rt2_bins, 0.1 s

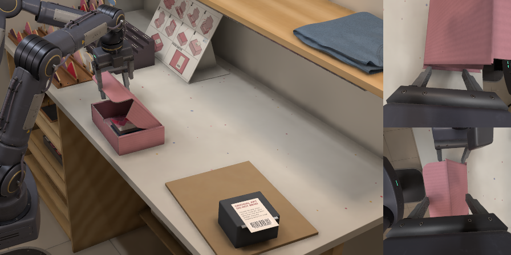R 475 7 197, 10 18 -98, 99 0 10, 91. L 515 125 83, 0 -43 -90, -100 -1 0, 76. Base. Camera -94 -1588 1043, 40 76 -52, 89 -46 2

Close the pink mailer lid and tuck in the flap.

0 132 127 121 128 128 130 43 127 128 127 128 129 127 78 128 128 128
